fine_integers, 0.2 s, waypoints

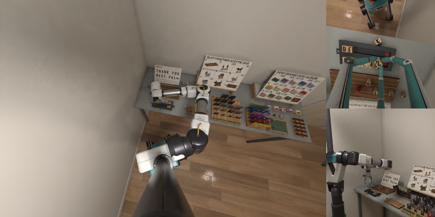R 514 -113 76, 0 0 -100, 77 64 1, 18, tips 0 -18 199, 9 5 198, -15 10 199. Base. Camera 31 -24 1145, 34 -11 -93, -31 -95 0
51375,-11294,7614,13393,28393,85,1846,0,-1831,19885,859,509,19753,-1548,1031,19909,0,0,0

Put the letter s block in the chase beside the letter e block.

47605,-16517,7097,19539,24562,-51,342,0,-1412,19784,839,486,19745,-1087,296,19700,-5,16,0
